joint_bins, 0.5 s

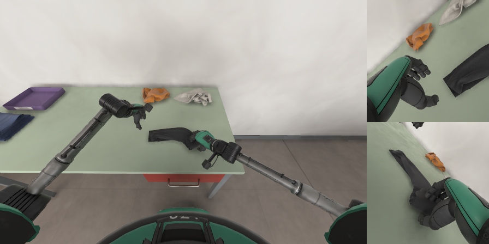R joints 16 45 -52 108 15 -25 28, 442 -66 826, 29 23 -93, 74 56 36, 42, tips 15 18 124, 21 75 126, 4 75 125, -13 76 122, -28 78 109. L joints 23 38 -26 113 24 -80 35, 500 206 938, -1 0 -100, -100 0 1, 52, tips 15 -13 124, 21 -80 125, 4 -81 125, -13 -81 121, -28 -83 110. Torso joints 334. Base. Head 0 46. Camera 100 0 1389, 66 0 -75, 0 -100 0

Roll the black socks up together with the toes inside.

128 126 127 125 128 129 127 90 128 132 128 128 123 128 128 124 128 128 124 128 128 125 128 128 128 128 127 128 128 128 139 128 128 128 128 128 128 128 128 128 128 128 128 128 128 128 128 128 128 128 128 128
